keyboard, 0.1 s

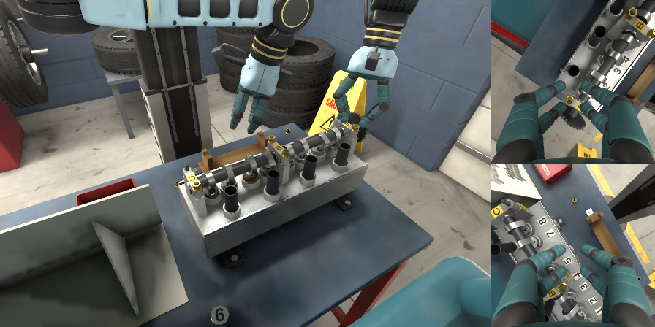R -5 302 475, -30 95 1, 5 0 100, 20, tips 19 -18 131, 19 18 131, -19 18 131, -19 -18 131. L 227 300 483, -14 96 -25, -89 0 46, 20, tips 19 18 131, 19 -18 131, -19 -18 131, -19 18 131. Base. Camera 509, 0 66 75, 100 0 0

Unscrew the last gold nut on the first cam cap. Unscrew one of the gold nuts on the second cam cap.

R> d10 r2 s1 e10 L> d1 f2
